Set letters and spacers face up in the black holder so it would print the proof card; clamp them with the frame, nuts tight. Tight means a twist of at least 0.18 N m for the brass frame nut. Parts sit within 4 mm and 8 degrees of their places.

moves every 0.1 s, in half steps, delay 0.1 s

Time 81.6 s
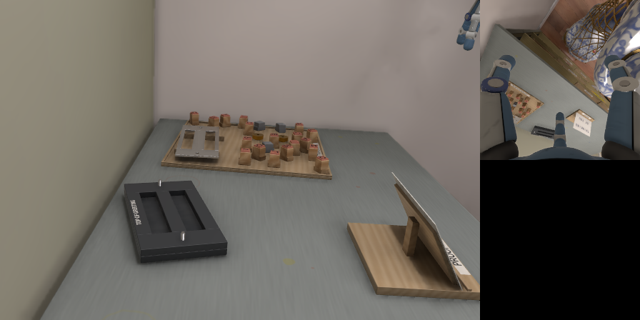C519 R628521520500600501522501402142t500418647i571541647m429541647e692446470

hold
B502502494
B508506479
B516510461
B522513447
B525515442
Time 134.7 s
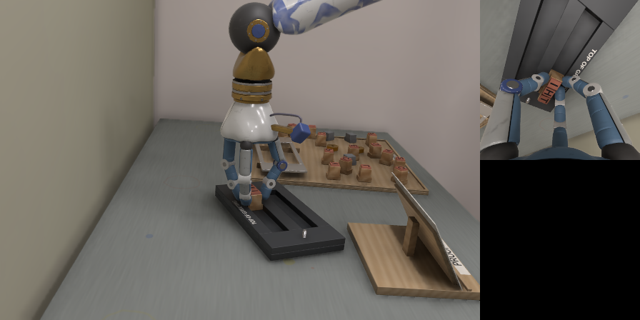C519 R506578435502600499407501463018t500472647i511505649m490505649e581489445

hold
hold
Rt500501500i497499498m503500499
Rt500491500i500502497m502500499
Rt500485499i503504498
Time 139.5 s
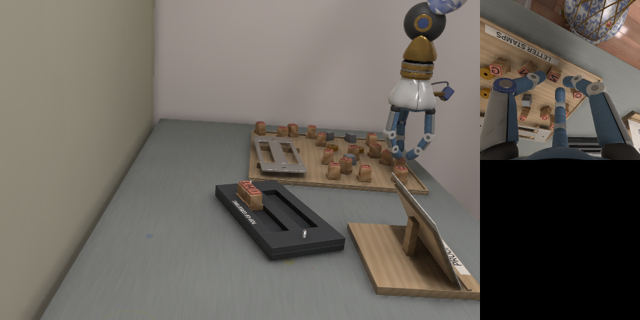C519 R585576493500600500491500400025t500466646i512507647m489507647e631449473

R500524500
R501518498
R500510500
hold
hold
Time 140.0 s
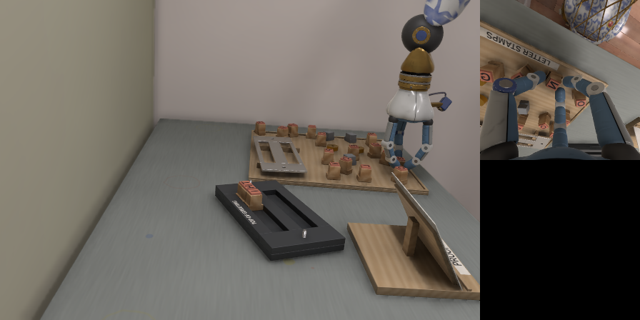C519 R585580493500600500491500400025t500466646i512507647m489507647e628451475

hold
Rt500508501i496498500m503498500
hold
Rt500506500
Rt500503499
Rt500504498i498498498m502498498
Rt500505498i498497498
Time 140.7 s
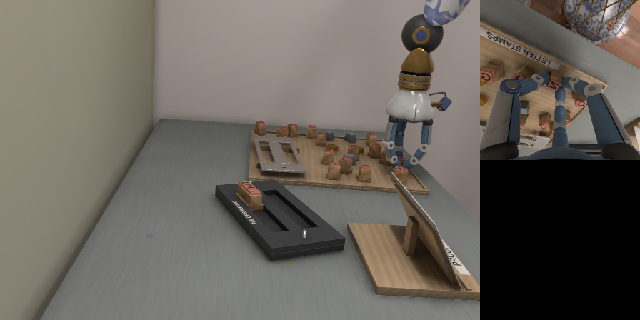C519 R585580493500600500492500400017t500472647i509506647m491506648e628451475

Rt500506498i498496497m502497497
Rt500506498m502496497
Rt500507498i498496498m502495498
Rt500508498i498495499
hold
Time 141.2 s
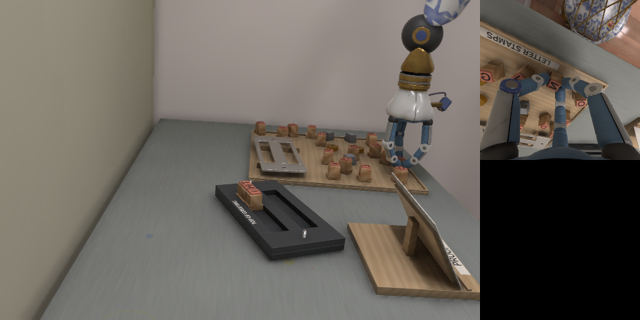C519 R585580493500600500491500400015t500473646i508505646m491505646e628451475

hold
R500494500
R500486500
R500470500
R498456499500502500500
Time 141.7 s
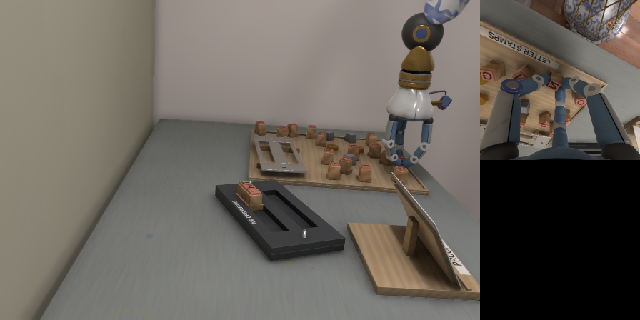C519 R585578493500600500492500400015t500473647i508505647m491505646e630449473

R489454489500506500500
R472460478500510500500
R444476456500522500500
R422490436500532500500
R406498423500538500500
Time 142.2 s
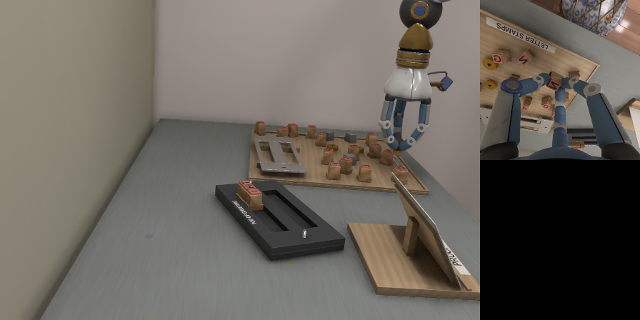C519 R577569486500600500479500402015t500473647i508505647m491505646e629448468

R397500418500542500500
R398500416500542500500
R398500416499542502500
R398500416499542502500
R396500417499542502500
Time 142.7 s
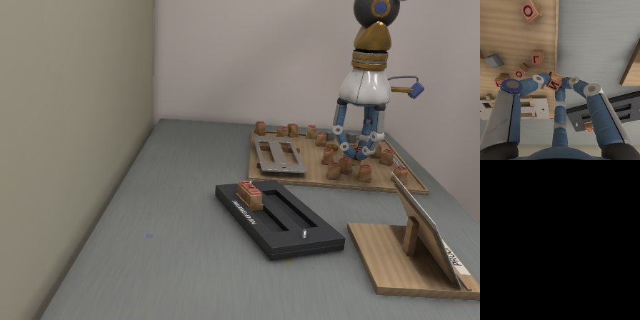C519 R551568464501600500445501417015t500473647i508505647m491505646e612456462

R396502417499542502500
R396502417499542502500
R398500416499542502500
R399500418501542503500
R411502427501536503500
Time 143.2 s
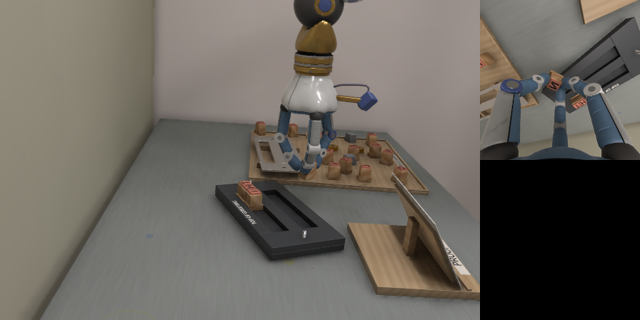C519 R524568442501600500418501443015t500473647i508505647m491505646e593471450

R423502439499530502500
R446502459499522502500
R465504475499514502500
R483502489499508502500
hold
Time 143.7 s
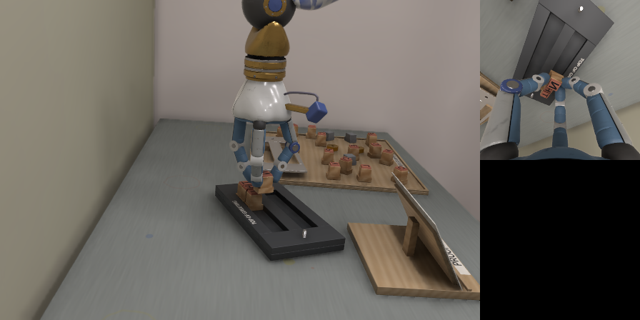C519 R509569429501600500407501462015t500473647i508505647m491505646e584483443

hold
hold
R500500500
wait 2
R499500502
R499500502498500499500
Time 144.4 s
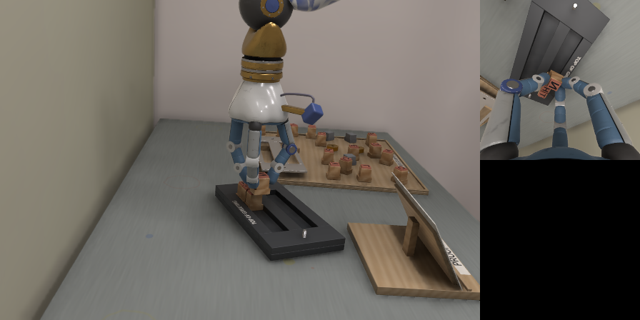C519 R508569429500600500407500463015t500473647i508505647m491505646e585483443

R499506502
R499514502496500499500
R499522502
R499526502
R502528501
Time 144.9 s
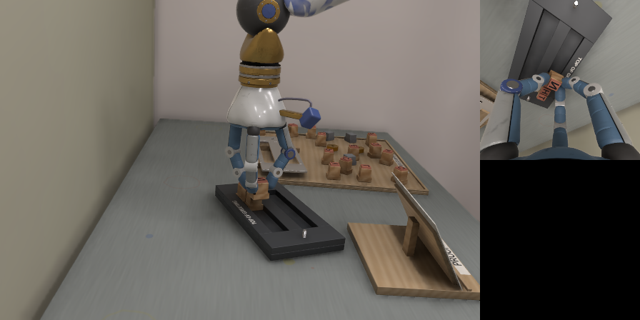C519 R508573429501600498407500463015t500473647i508505647m491505646e583485444

R502526501
R499520502
R499514504
R498508506
hold
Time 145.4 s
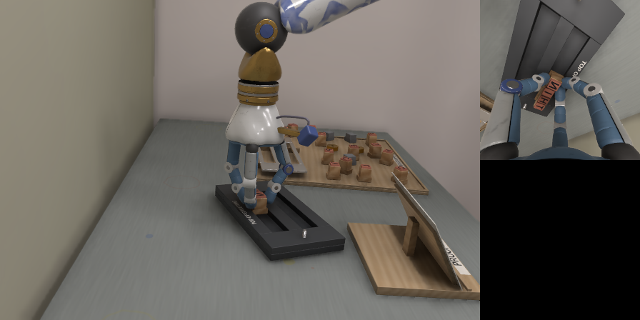C519 R508578430501600498407500463015t500473647i508505647m491505646e582487444

R499500502
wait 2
Rt500488500i506503500m494503500
Rt500483499i508505499m492505499
Rt500484498
Rt500494499i503502500m497502500
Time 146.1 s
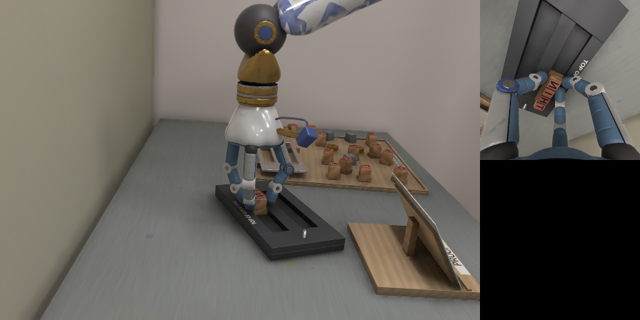C519 R508579430501600498407500463030t500461646i513508646m487508645e582487444

Rt500505501i499499501m501499501
Rt500508501i497498501m503498501
Rm503498501
hold
Rt500502500i499499500
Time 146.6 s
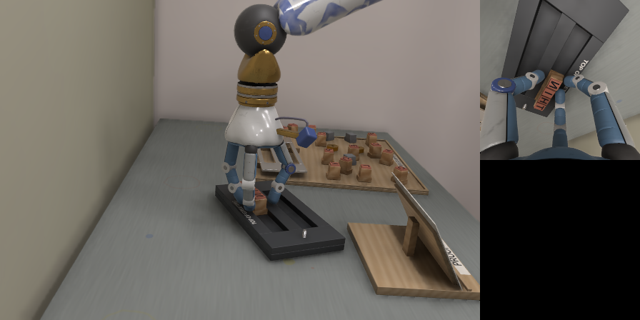C519 R508579430501600498407500463027t500465646i513507647m487508647e582487444

Rt500501500m501499500
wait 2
R500496500
R500490500
R500480500
R501472503
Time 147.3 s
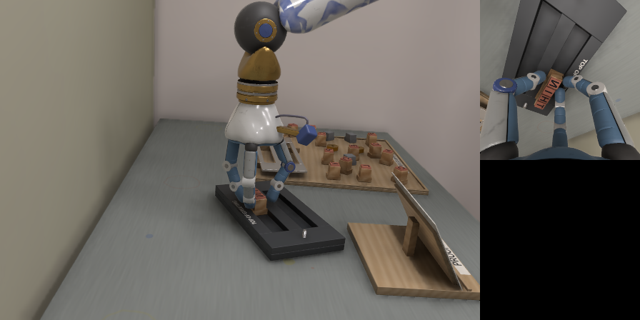C519 R508577430501600498407500463025t500466646i512507647m488507647e582487444

R509470515500496500500
R522474531500490500500
R544484561500480500500
R562492588500470500500
R573498603500464500500
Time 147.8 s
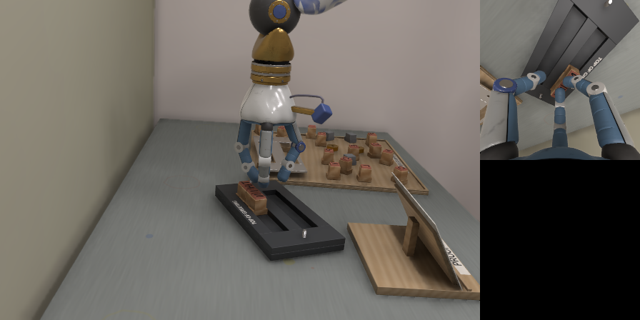C519 R516571442501600498413500450025t500466646i512507647m488507647e589475452

R577498609500462500500
R579498609500462500500
R578498611500462500500
R577500609500462500500
R577500609500462500500
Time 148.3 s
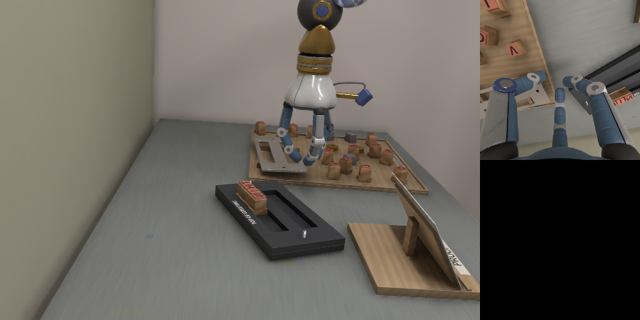C519 R536571471500600498435499424025t500466646i512507647m488507647e603463467

R577500609503462499500
R576498611503462499500
R576498611500462500500
R579500609500462500500
R577500609500462500500
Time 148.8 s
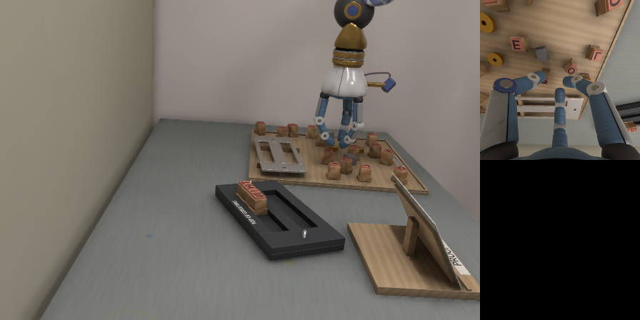C519 R556571501500600499466499406025t500466646i512507647m488507647e617458481

R575500608502462501500
R577500609502462501500
R574500605502462501500
R567500596500466500500
R558502582501472498500
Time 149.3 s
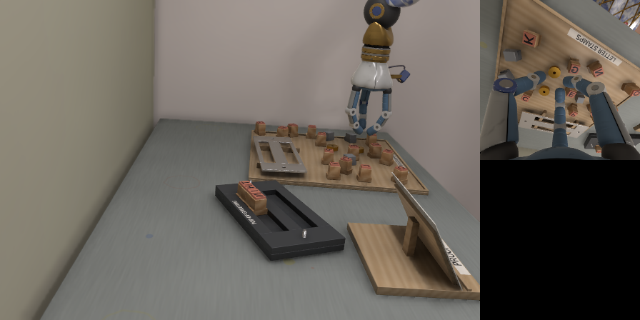C519 R576571529500600499499499400025t500466646i512507647m488507647e629459493

R541506560503480499500
R524508536502486501500
R510504517
R504502506
hold
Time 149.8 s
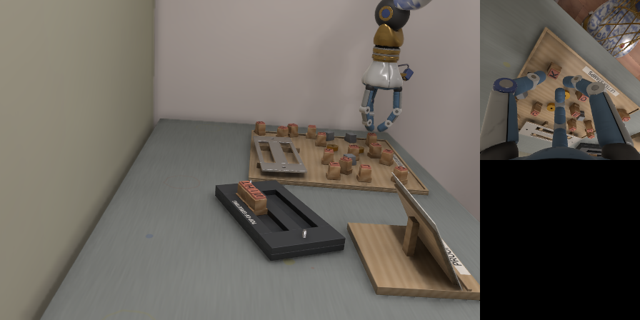C519 R582573538500600500510500400025t500466646i512507647m488507647e632460497

hold
R500500500
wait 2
R502502501
R501506503500498500500
R503516503
R501524503
R502526501
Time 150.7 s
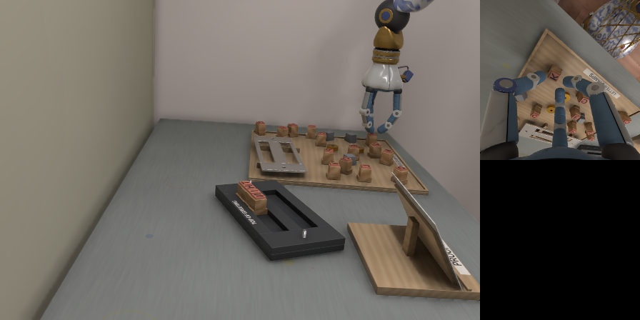C519 R583575539500600500510500401025t500466646i512507647m488507647e631462499

R500524500
R500516500
R500508500
hold
hold
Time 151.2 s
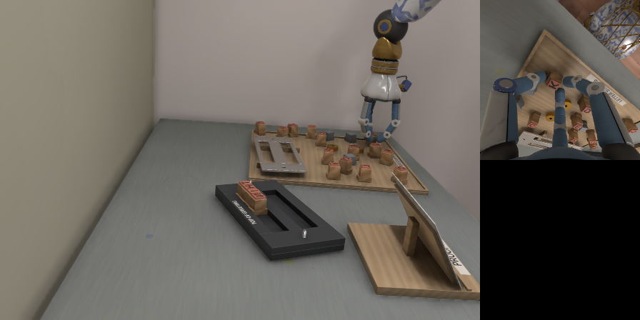C519 R583580539500600500510500401025t500466646i512507647m488507647e630463500

R500500500
hold
Rt500507500i496498500m503498500
hold
Rt500506500
Rt500503500
Rt500505500m502499500
Rt500506499i498498498m503498499
Rt500507499i498497498m504497499
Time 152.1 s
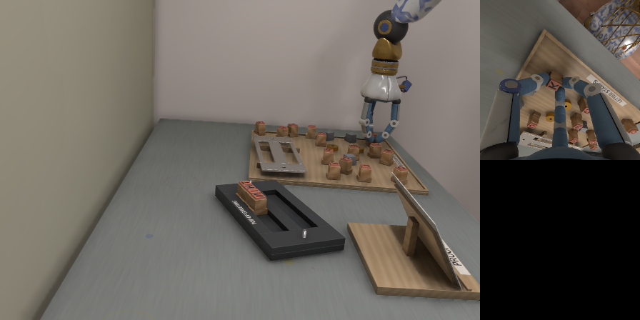C519 R583580539500600500510500401017t500473647i509506647m491506647e630463500

Rt500507498i498496498m504496498
Ri498495498m504495498
Rt500507497i498494498m504494497
hold
hold
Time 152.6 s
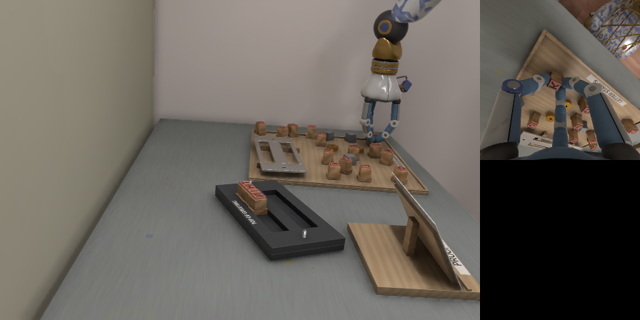C519 R583580539500600500510500401015t500474647i509505647m492506647e630463500

R500494500
R500486500
R500468500
R499454497
R490452483500504500500
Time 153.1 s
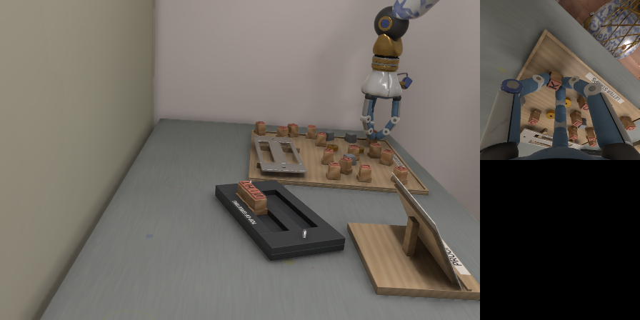C519 R583575539500600500510500401015t500473647i509505647m493505647e632461498

R477460465498512499500
R455476434499522497500
R440492409501530498500
R430498390500536500500
R428500385500538500500
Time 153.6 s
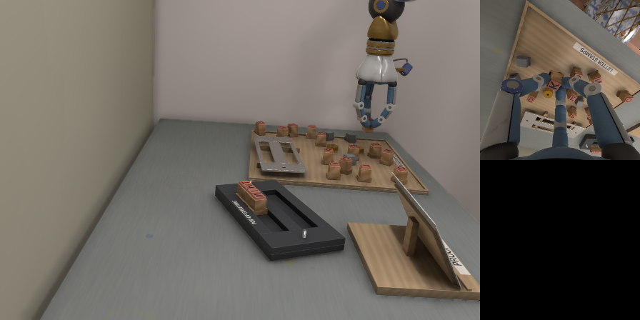C519 R572568523500600501493501400015t500473647i509505647m493505647e626456487

R425500386500538500500
R425500386498538499500
R425500386498538499500
R425500386500538500500
R425500386500538500500
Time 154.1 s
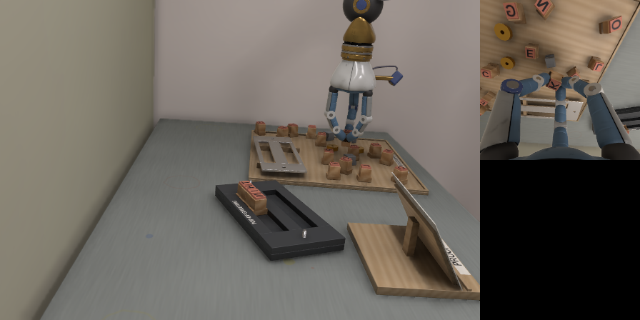C519 R553568492501600500459500409015t500473647i509505647m493505647e614457474

R426498384499538502500
R425500386499538502500
R427500386500538500500
R425500386500538500500
R425500386499538502500
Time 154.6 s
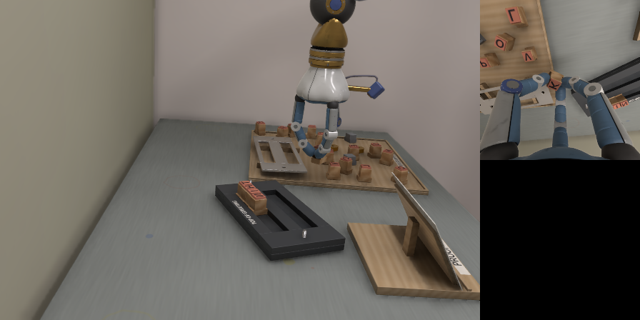C519 R533568461501600500430501428015t500473647i509505647m493505647e601464460

R425500386499538502500
R427500388499538502500
R434502398499534502500
R443502412499530502500
R458502438499522502500
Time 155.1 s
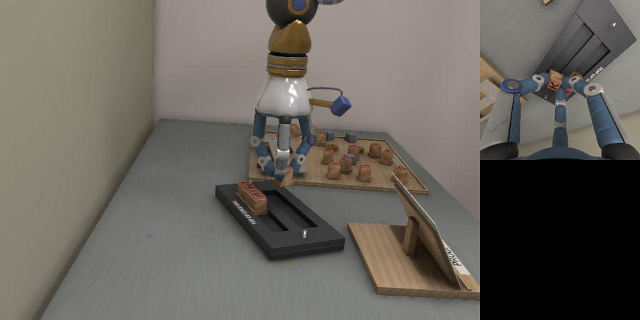C519 R515569432501600500411501455015t500473647i509505647m493505647e588477445

R475504462499512502500
R488502482499506502500
hold
R498500499
hold
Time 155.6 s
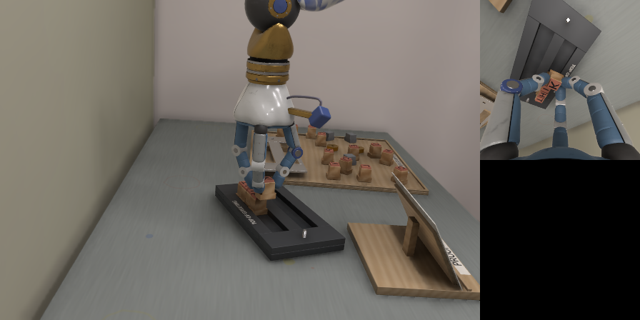C519 R510569425500600500407500463015t500473647i509505647m493505647e586481442

hold
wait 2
R501498503502504501500
R500500504503506499500
R500506504503506499500
R499514502502506501500
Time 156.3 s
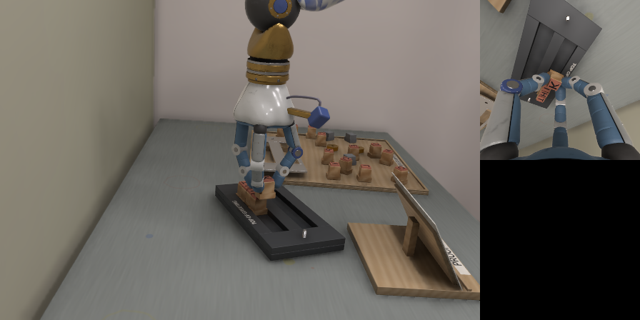C519 R510570425500600501406500466015t500473647i509505647m493505647e585482441

R500522500
R500526500
R500528500
R499526502
R499520502
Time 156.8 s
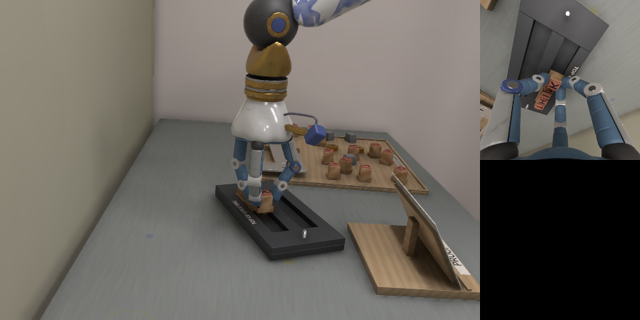C519 R510576426500600502405500467015t500473647i509505647m493505647e584484441

R499512504
R499506504
R500504504
hold
R499500502
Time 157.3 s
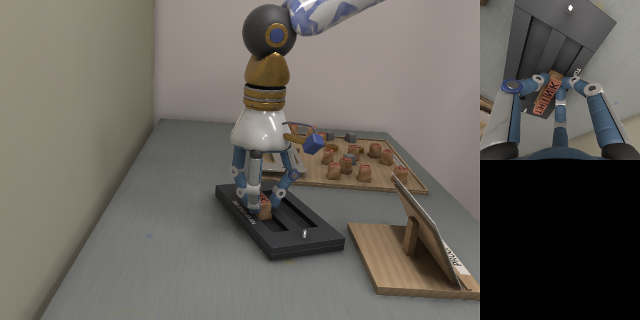C519 R509578426499600501405500467014t500473647i509505647m493505647e584485441

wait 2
Rt500491500i502501500m496503500
Rt500485499i504502500m493504500
Rt500483499i505503500m492505500
Rt500492499i503502500m495503500
Rt500503500i500501500m500499500
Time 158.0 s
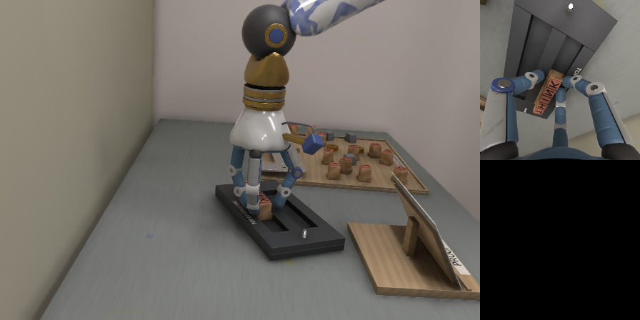C519 R509578427499600502405500467032t500458646i513507647m487509646e583485441

Rt500508500
Rt500507501
hold
Rm501499500
Rt500501500
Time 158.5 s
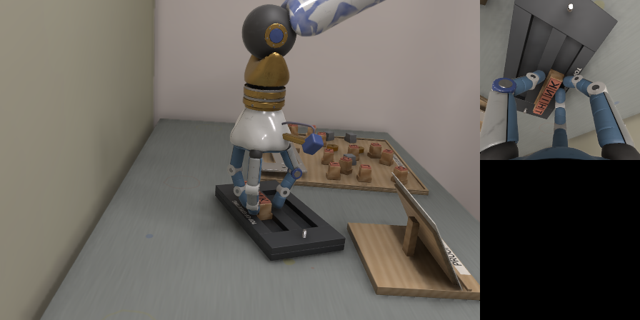C519 R509578426499600502405500467025t500466647i512507646m488507646e583485441

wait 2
R500496500
R500490500
R500480500
R501472503500502500500
R506470517
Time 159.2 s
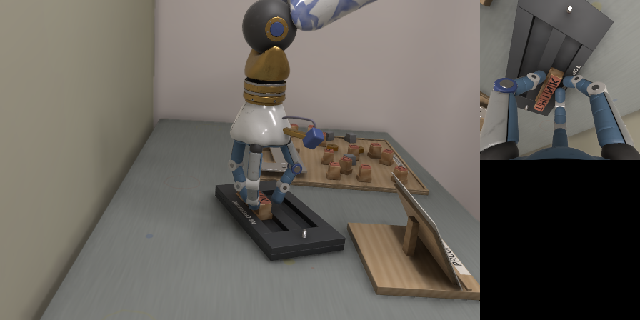C519 R509575427499600502405500468025t500466647i512507646m489507646e584484441

R511476537500504500500
R519486570500508500500
R529492600500510500500
R536496620498512499500
R537498627498514499500
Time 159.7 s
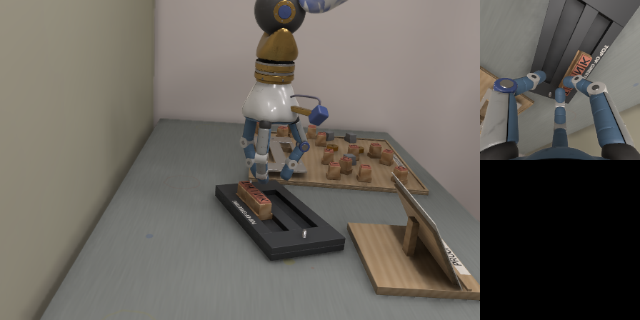C519 R515571447499600501403499475025t500466647i512507646m489507646e589475451

R538500630501514498500
R538500630501514498500
R536500629500514500500
R536500629500514500500
R536498629500514500500
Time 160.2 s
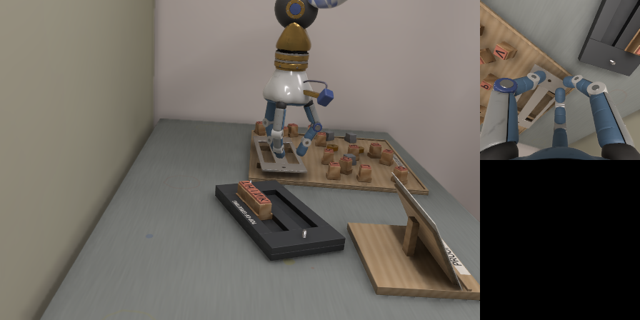C519 R525571481499600501401500487025t500466647i512507646m489507646e595471466

R537498627500514500500
R537500627500514500500
R536500629501512498500
R536500631501512498500
R536500629500514500500
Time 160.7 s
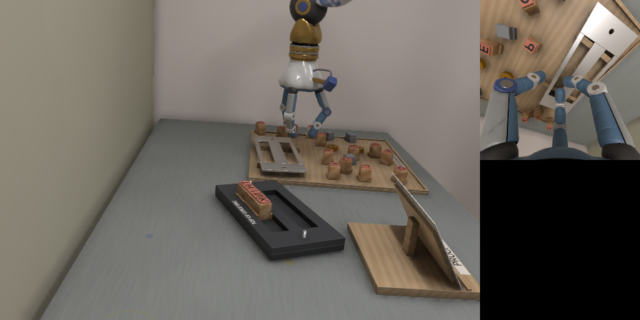C519 R534571516500600500400500499025t500466647i512507646m489507646e599473482

R537500627500514500500
R536500625500514500500
R532502614502512501500
R527504597502510501500
R520506568502506501500
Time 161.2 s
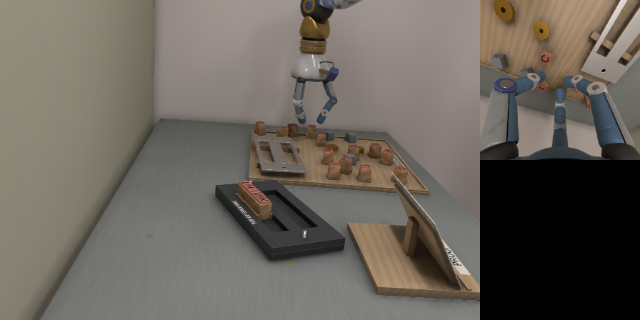C519 R543572546500600500401500511025t500466647i512507646m489507646e601483497

R511508541500504500500
R505506519
hold
hold
hold
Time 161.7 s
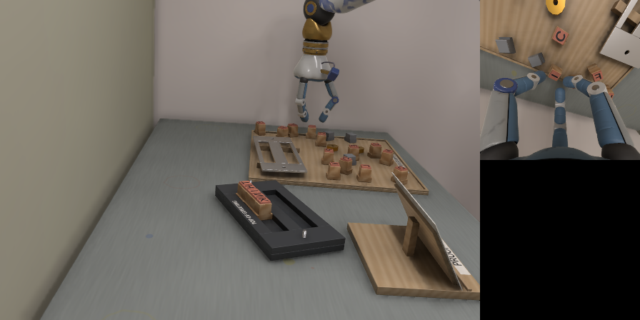C519 R545573552500600500401500513025t500466647i512507646m489507646e602486500

hold
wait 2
R500502500500502500500
R500506500
R500516500
R501524498
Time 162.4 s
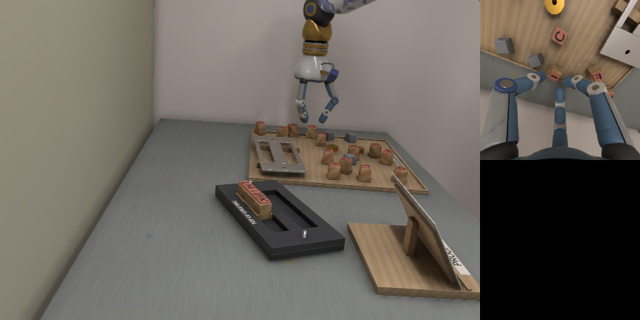C519 R545574552500600500401500514025t500466647i512507646m489507646e601487500

R501526498
R500524500
R500518500
R500510500
hold
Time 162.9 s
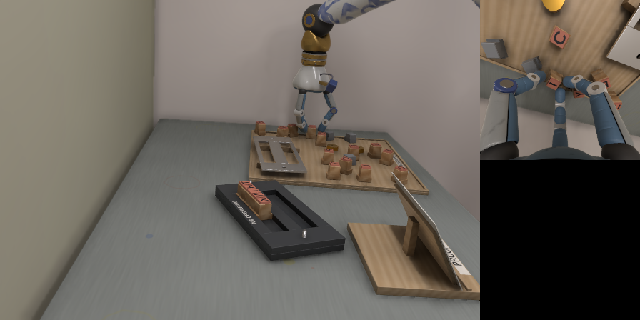C519 R545580552500600500401500513025t500466647i512507646m489507646e601489501

hold
hold
Rt500508500i496498500m503498500
hold
Rt500506500
Rt500503500
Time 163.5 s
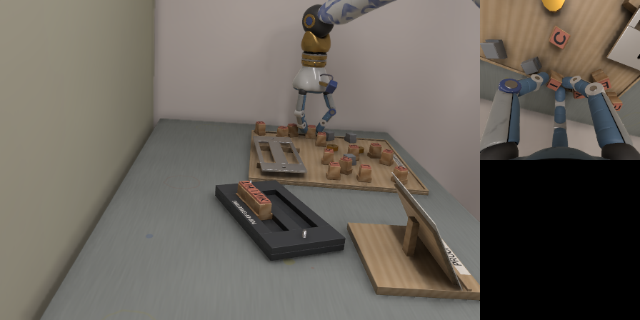C519 R545580552500600500401500513017t500472647i509506647m491506647e601489501

Rt500504499i498498500m502498500
Rt500505498i498497499m503497499
Rt500506498i497496499m504496499
Rt500506497i497496498
Rt500507497i497495498m504495498
Ri498495497m503495497
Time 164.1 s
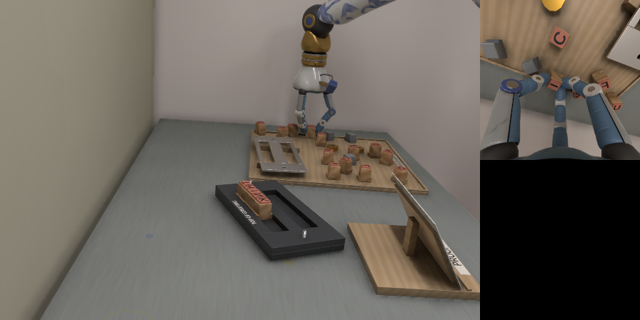C519 R545580552500600500401500513015t500473646i508505647m492505647e601489501

hold
hold
R500494500
R500484500
R500468500
